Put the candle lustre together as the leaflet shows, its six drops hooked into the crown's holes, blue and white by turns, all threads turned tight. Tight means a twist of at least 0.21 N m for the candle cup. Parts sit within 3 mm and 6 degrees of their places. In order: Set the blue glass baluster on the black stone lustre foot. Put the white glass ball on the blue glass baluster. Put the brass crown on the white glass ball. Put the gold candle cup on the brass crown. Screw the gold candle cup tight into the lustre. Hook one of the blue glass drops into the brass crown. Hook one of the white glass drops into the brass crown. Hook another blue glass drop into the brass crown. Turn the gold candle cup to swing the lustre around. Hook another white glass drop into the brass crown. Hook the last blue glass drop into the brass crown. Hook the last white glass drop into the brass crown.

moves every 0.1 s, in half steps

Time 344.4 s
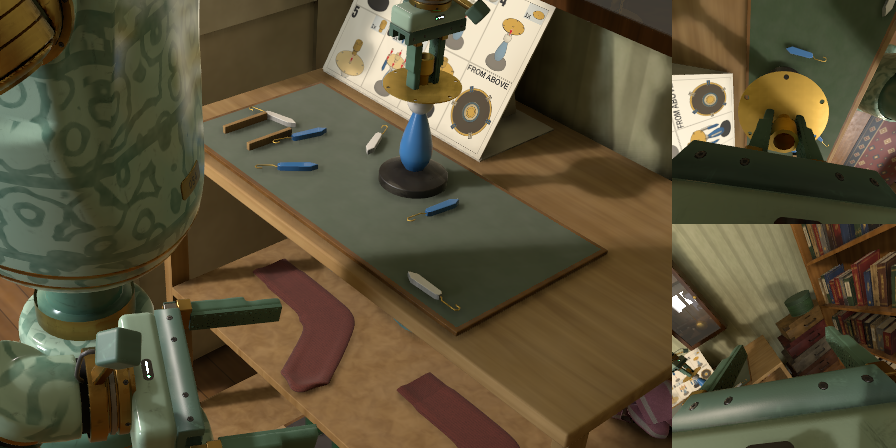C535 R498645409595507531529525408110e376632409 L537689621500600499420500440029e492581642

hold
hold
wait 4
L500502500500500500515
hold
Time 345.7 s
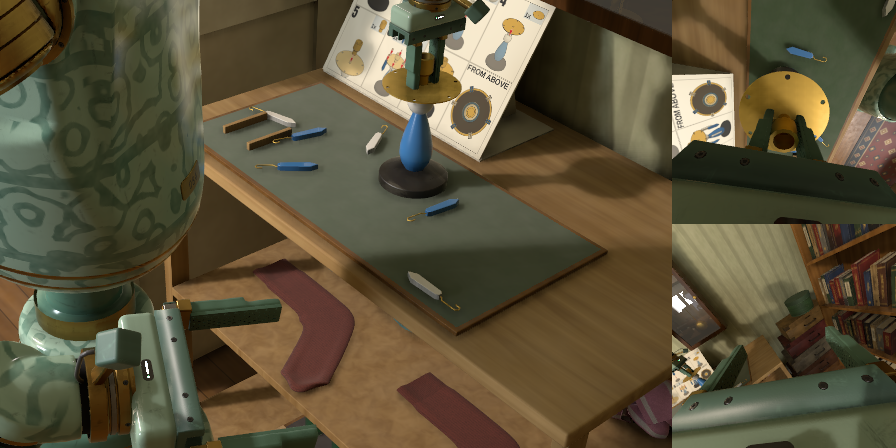C535 R498645409595507531529525408110e376632409 L537689621501600499420500440029e491581642

hold
L500502500500500500500
hold
hold
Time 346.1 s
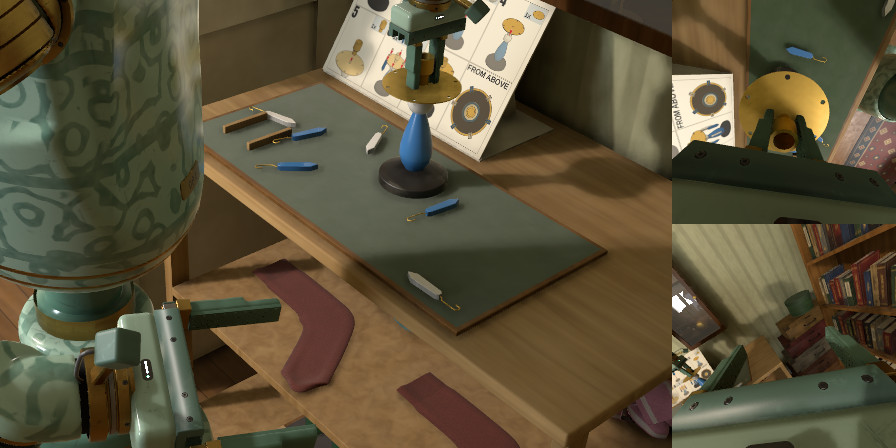C535 R498645409595507531529525408110e376632409 L537689621500600499420500440029e491581642

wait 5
L500502500500500500515
hold
hold
hold
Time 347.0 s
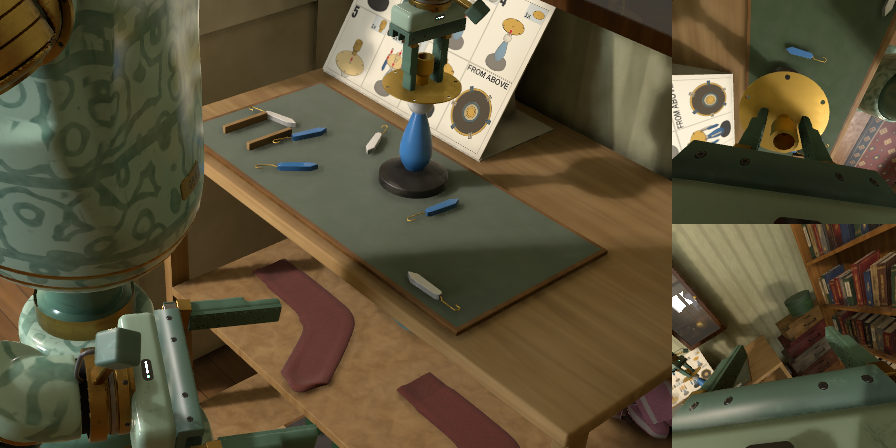C535 R498645409595507531529525408110e376632409 L537689621500600499420500440044e492581642

L500500500500500500460
L500500500500500500460
L500500500500500500465
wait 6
L500502500
hold
hold
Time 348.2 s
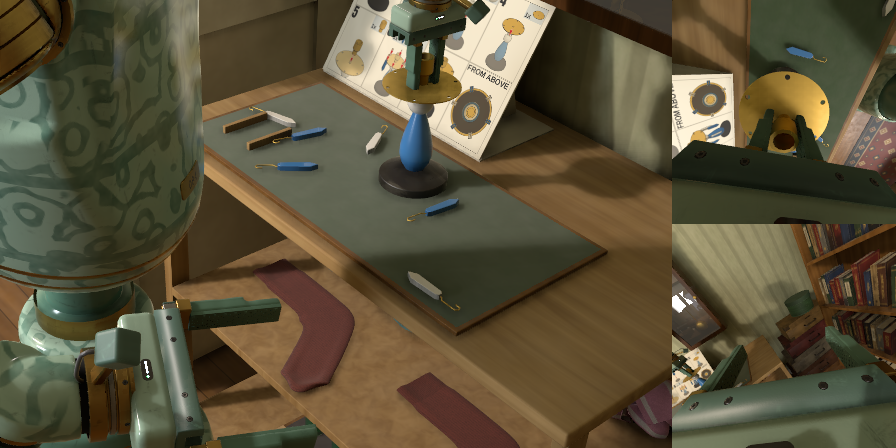C535 R498645409595507531529525408110e376632409 L537689621500600499420500440029e492581642

L500502500500500500515
hold
L498500500
hold
hold
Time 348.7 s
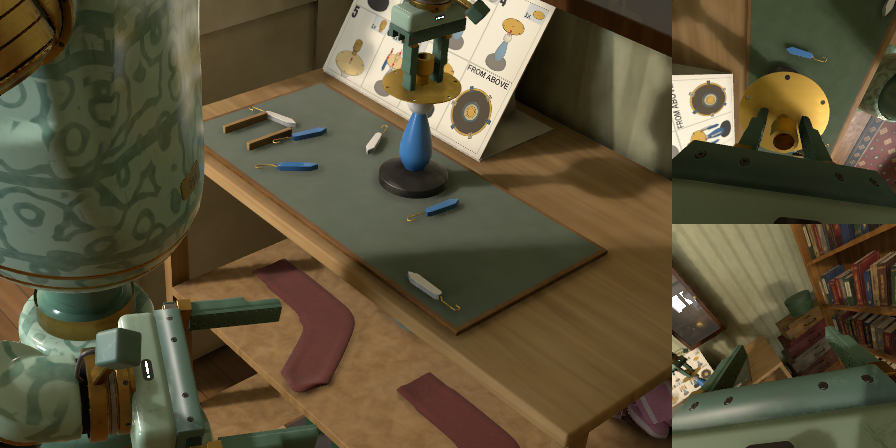C535 R498645409595507531529525408110e376632409 L537689621500600499420500440044e492581642

hold
L500500500500500500460
L500500500500500500460
L500500500500500500461
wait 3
L498502500
hold
hold
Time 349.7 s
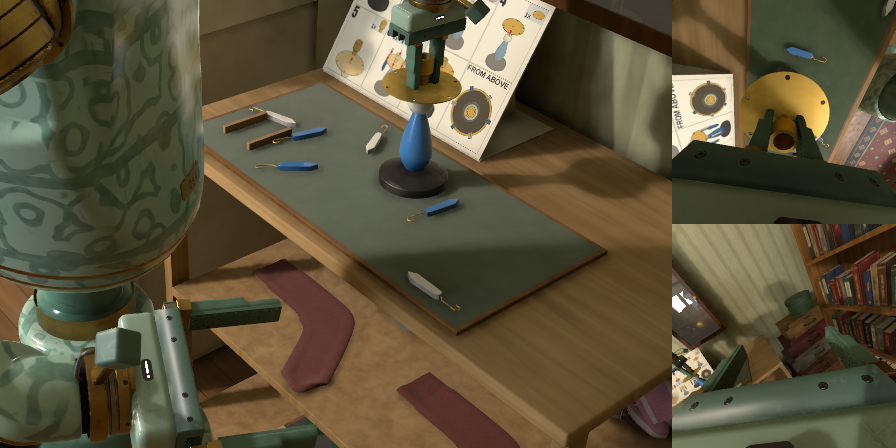C535 R498645409595507531529525408110e376632409 L537689621500600499420500440029e492581642

L498502500500500500515
hold
hold
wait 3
L500500502
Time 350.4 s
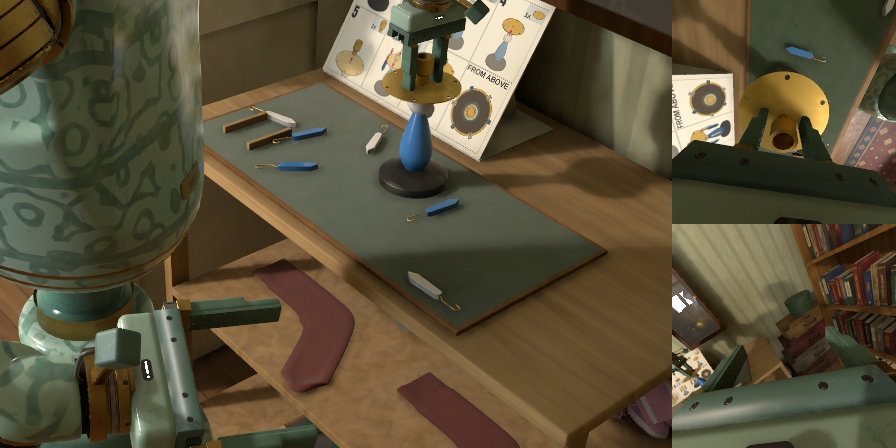C535 R498645409595507531529525408110e376632409 L537689621500600499420500440044e492581642

hold
hold
hold
L500500500500500500460
L500500500500500500460
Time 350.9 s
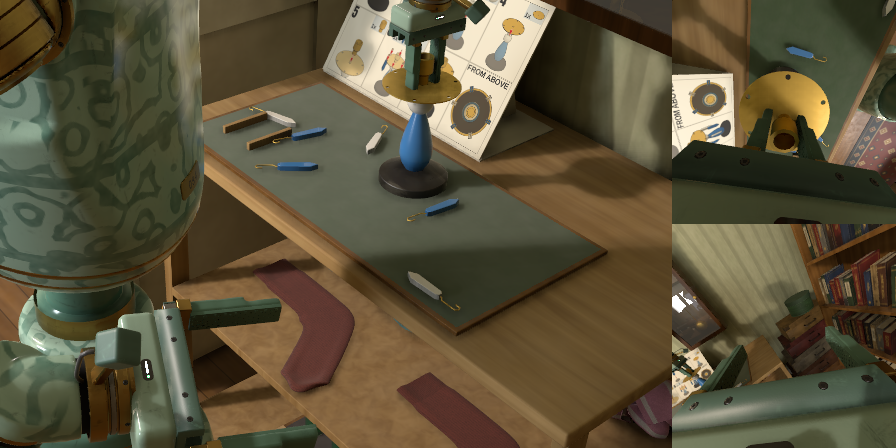C535 R498645409595507531529525408110e376632409 L537689621500600499420500440029e492581642

L500500500500500500468
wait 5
L500502500
hold
hold
L500502500500500500515
hold
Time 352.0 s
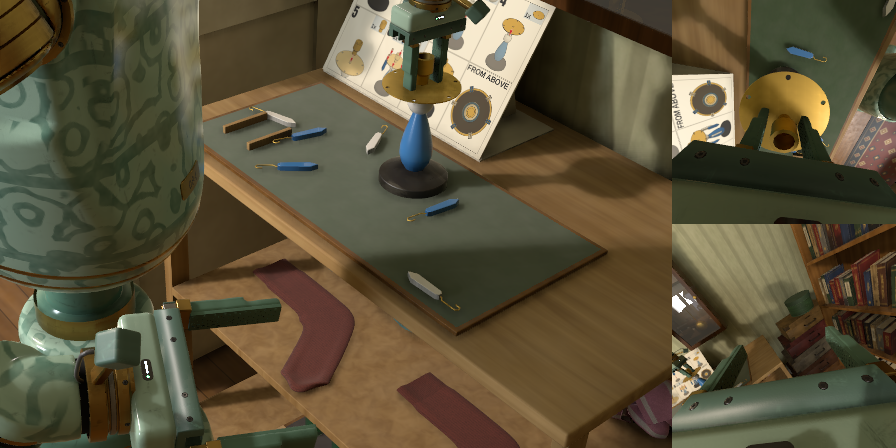C535 R498645409595507531529525408110e376632409 L537689621500600499420500440044e492581642

hold
hold
L498500500500500500460
L498500500500500500460
L500500500500500500465
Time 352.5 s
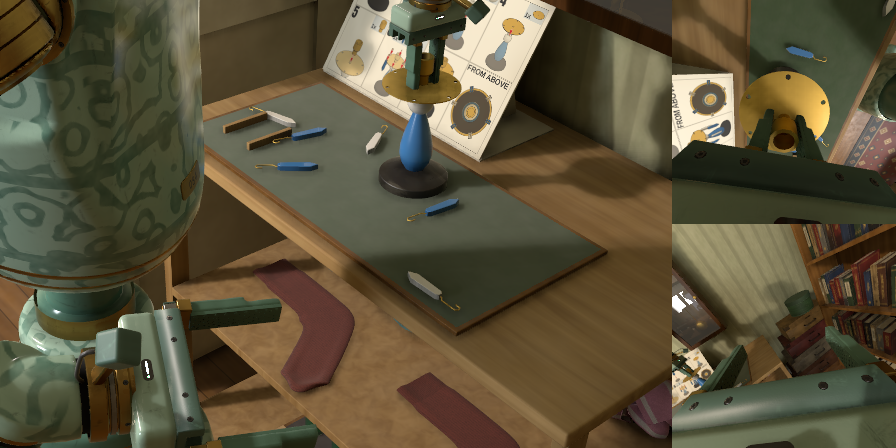C535 R498645409595507531529525408110e376632409 L537689621500600499420500440029e492581642

L500502500
hold
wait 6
L500502500498500500515
hold
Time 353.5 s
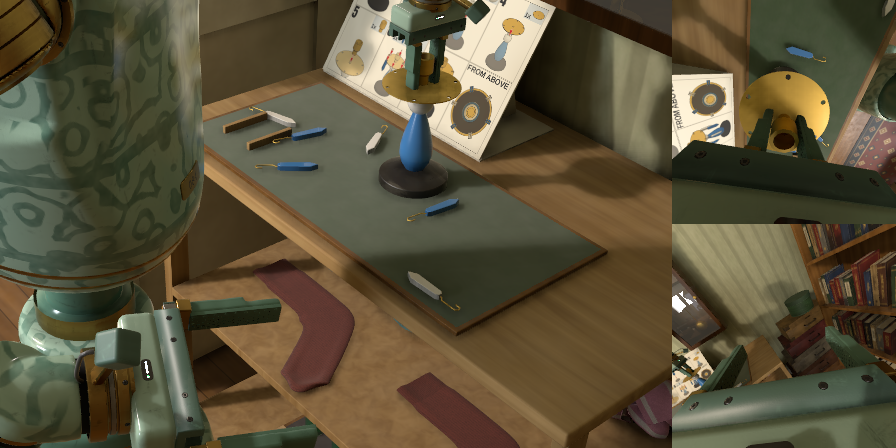C535 R498645409595507531529525408110e376632409 L537689621500600499420499440043e492581642

hold
hold
L500500500500500500460
L500500500500500500460
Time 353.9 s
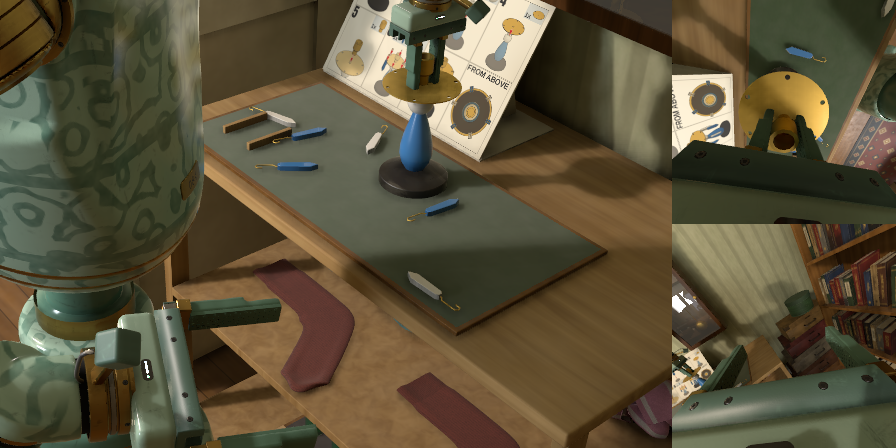C535 R498645409595507531529525408110e376632409 L537689621500600499420499440029e492581642

L500500500500500500471
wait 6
L500502500
hold
hold
L500502500500500500515
hold
hold
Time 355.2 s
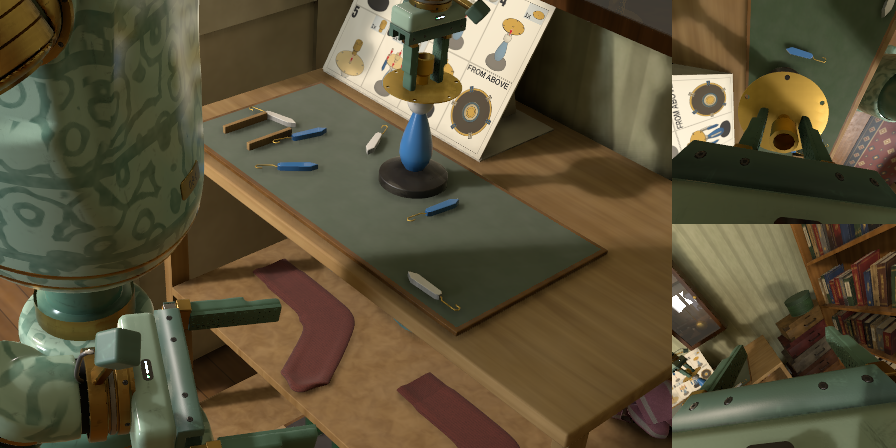C535 R498645409595507531529525408110e376632409 L537689621500600499420499440044e492581642

L498500502
L498500502500500500460
L500500500500500500460
L500500500500500500471
hold
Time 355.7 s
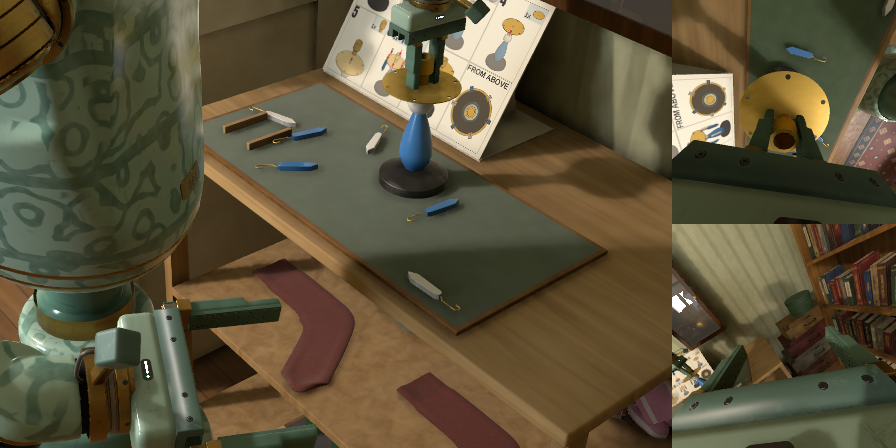C535 R498645409595507531529525408110e376632409 L537689622500600499420499440029e492581642

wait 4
L500502500
hold
hold
L500502500500500500515
hold
hold
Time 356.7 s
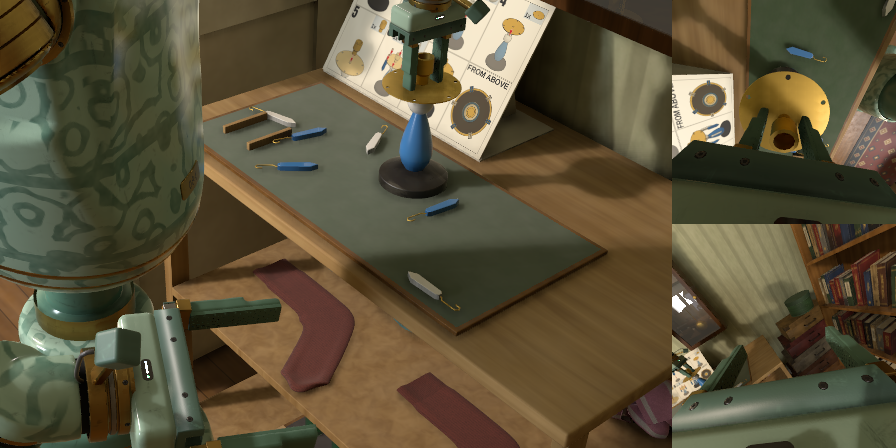C535 R498645409595507531529525408110e376632409 L537689621500600499420500440044e492581642

hold
L500500500500500500460
L500500500500500500460
L498500500500500500461
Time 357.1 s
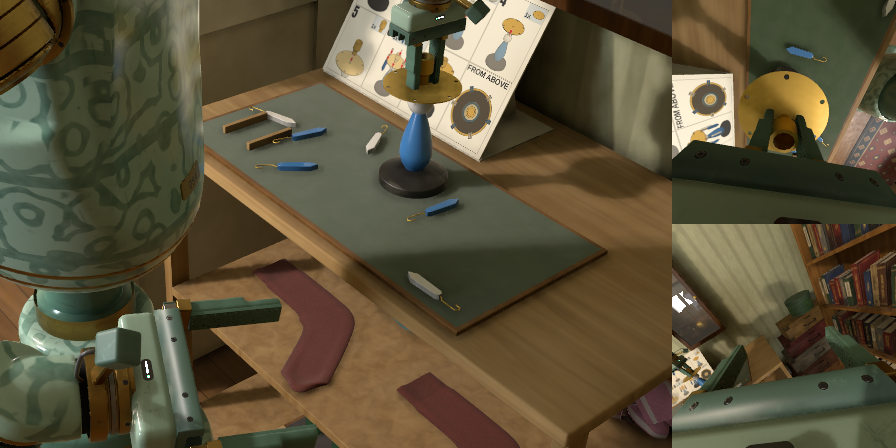C535 R498645409595507531529525408110e376632409 L537689621500600499420500440029e492581642

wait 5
L500502500
hold
hold
hold
L500502500500500500515
hold
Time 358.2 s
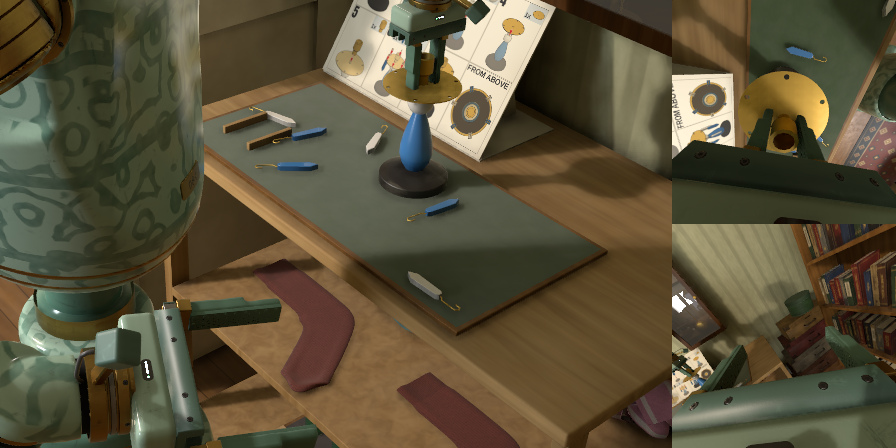C535 R498645409595507531529525408110e376632409 L537689621500600499420500440043e492581642

hold
hold
L500500500500500500460
L500500500500500500460
L500500500500500500465
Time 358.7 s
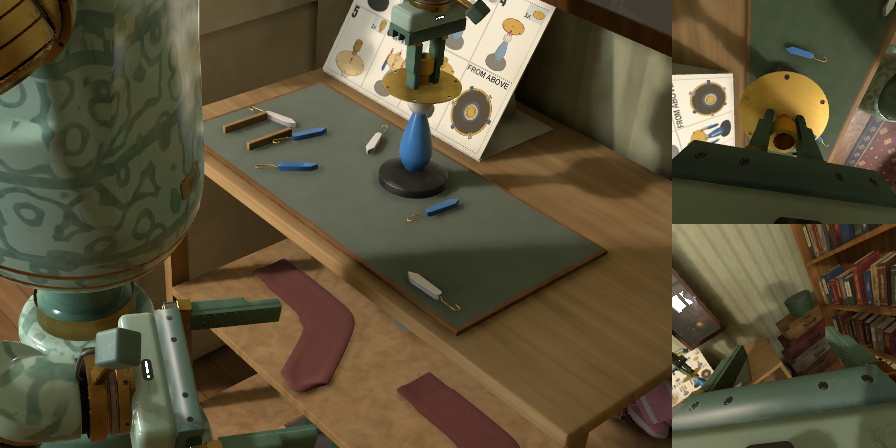C535 R498645409595507531529525408110e376632409 L537689621500600499420500440029e492581642

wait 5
L500502500
hold
hold
L500502500500500500515
hold
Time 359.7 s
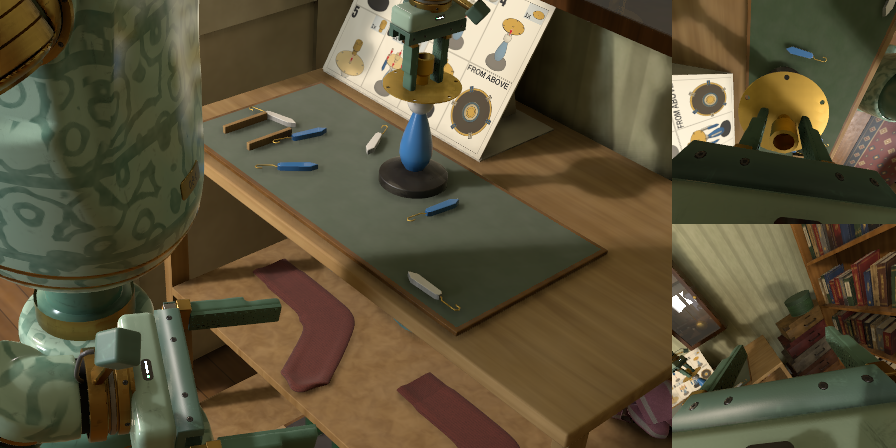C535 R498645409595507531529525408110e376632409 L537689621500600499420500440044e492581642

hold
hold
L498500500498500498460
L498500500498500498460
L498500500500500500471
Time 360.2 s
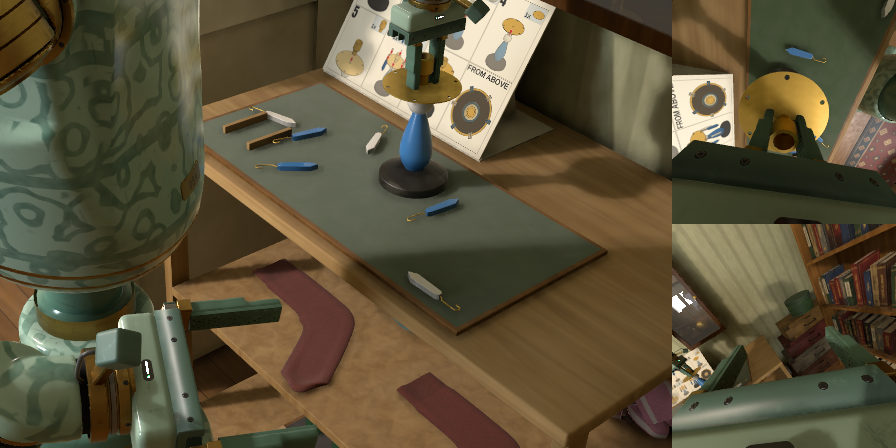C535 R498645409595507531529525408110e376632409 L537689621501600499420500440029e491581642

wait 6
L498502502
hold
hold
hold
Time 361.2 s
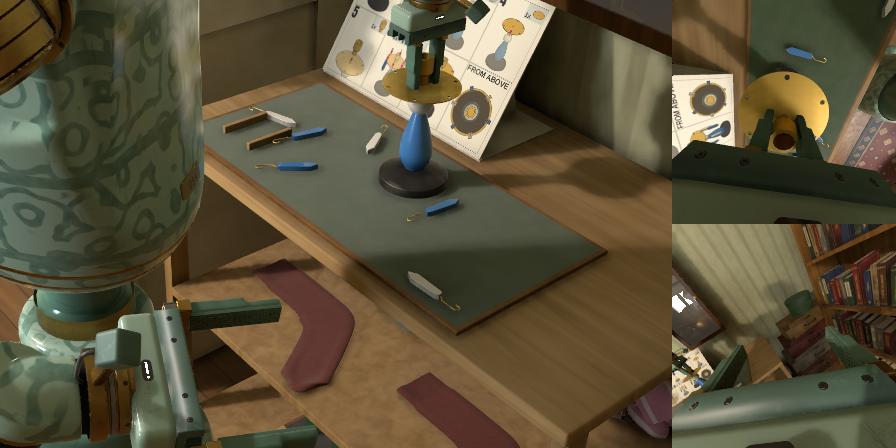C535 R498645409595507531529525408110e376632409 L537689621500600499420500440029e492581642

L498502500500500500515
hold
hold
L500500502
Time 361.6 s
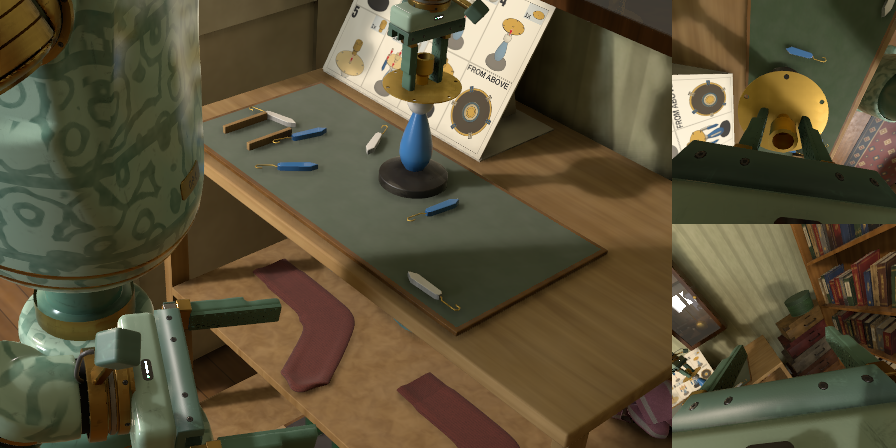C535 R498645409595507531529525408110e376632409 L537689621500600499420500440044e491581642

L500500502500500500460
L500500502500500500460
L500500500500500500471
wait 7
L500502500
hold
hold
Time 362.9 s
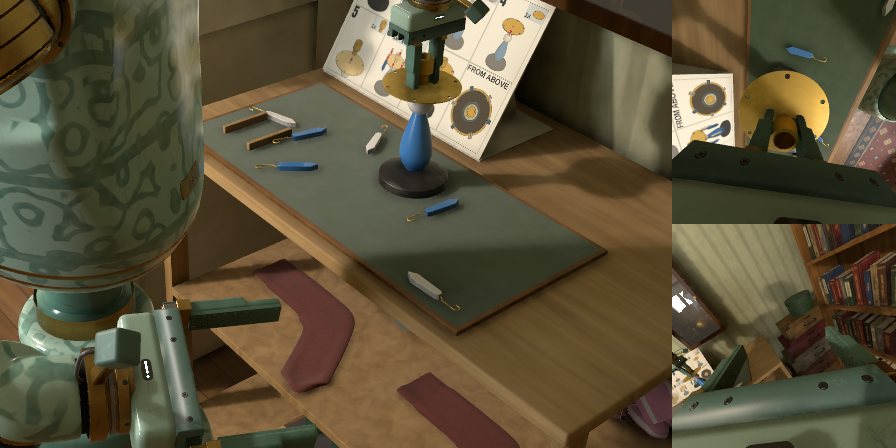C535 R498645409595507531529525408110e376632409 L537689622500600499420500440029e492581642

L500502500500500500515
L500500500
hold
hold
L500500500500500500460
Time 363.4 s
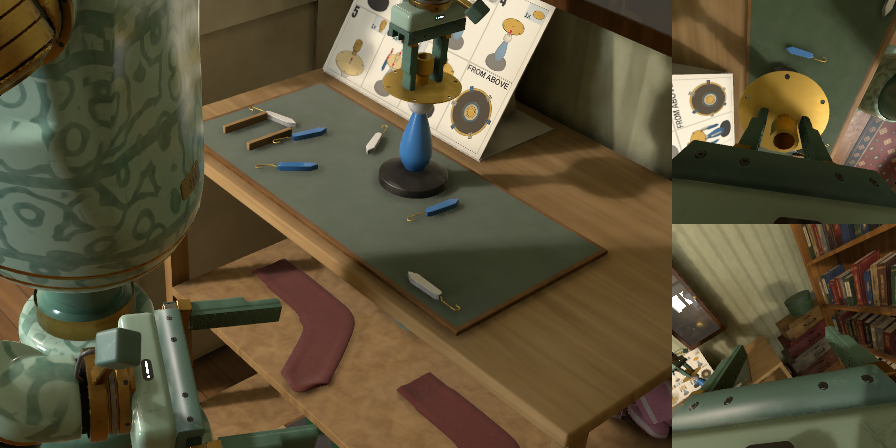C535 R498645409595507531529525408110e376632409 L537689622500600499420500440044e492581642

L500500500500500500460
L500500500500500500468
hold
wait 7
L500500500500500500515
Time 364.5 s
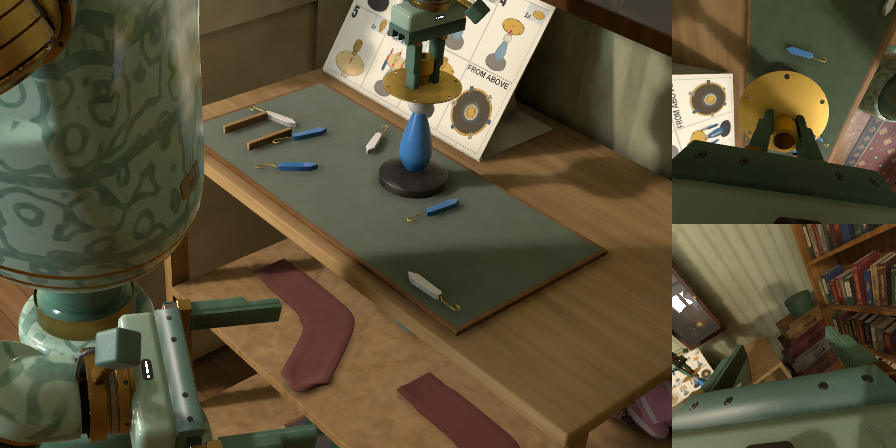C535 R498645409595507531529525408110e376632409 L537689621500600499420500440029e492581642

hold
hold
hold
L500500500500500500460
L500500500500500500460
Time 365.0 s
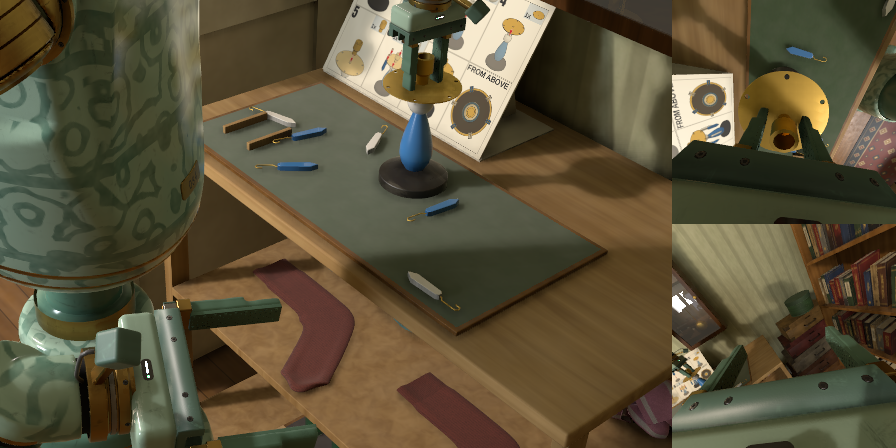C535 R498645409595507531529525408110e376632409 L537689621500600499420500440032e492581642

L500500500500500500468
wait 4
L500502500
hold
hold
L500502500500500500515
hold
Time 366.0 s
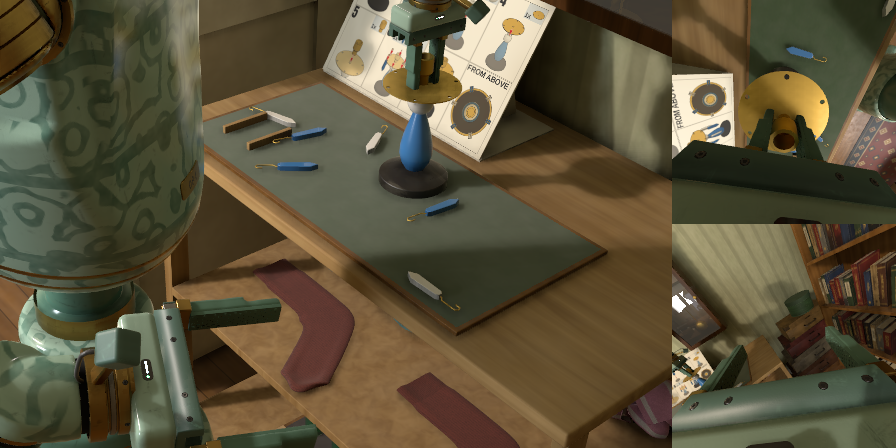C535 R498645409595507531529525408110e376632409 L537689621500600499420500440031e492581642

L500500500
hold
L498500500500500500460
L498500500500500500460
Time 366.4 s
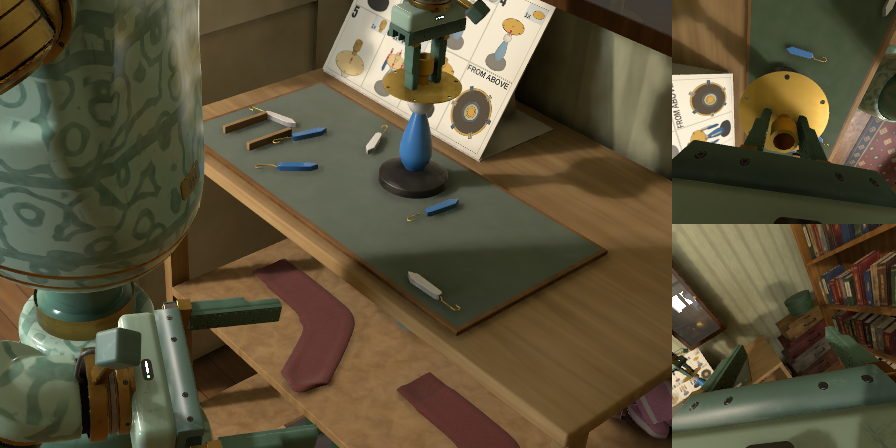C535 R498645409595507531529525408110e376632409 L537689621500600499420500440029e492581642

L500500500500500500464
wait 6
L500502500
hold
hold
L500502500500500500515
hold
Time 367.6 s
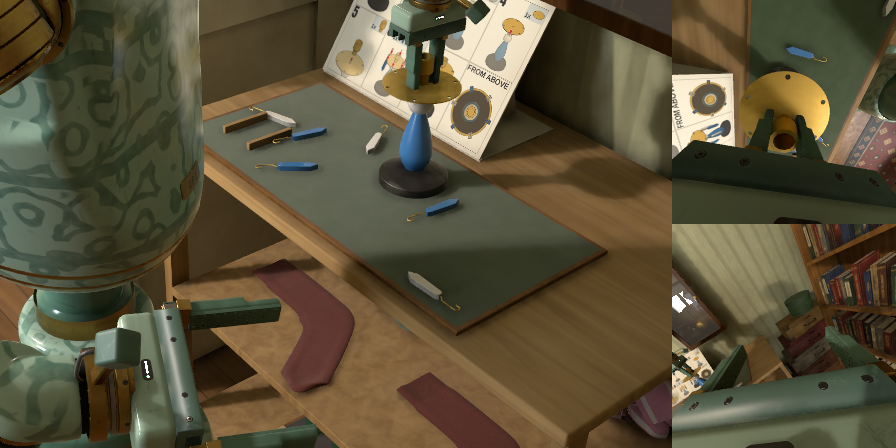C535 R498645409595507531529525408110e376632409 L537689621500600499420500440040e492581642

L498500500
Le493508507
hold
hold
